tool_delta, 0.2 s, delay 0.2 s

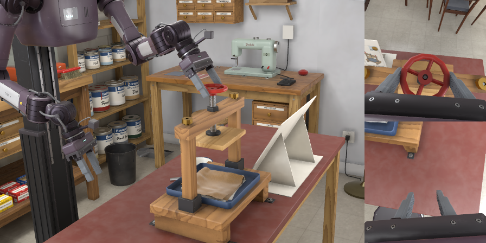R -297 572 1311, 38 92 -11, -29 0 -96, 46. L 80 337 1379, 49 82 -30, -51 -1 -86, 91. Base. Camera 1476, -1 30 95, 100 4 0

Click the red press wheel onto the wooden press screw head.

R500500500 L502500498501498501491 B500500500
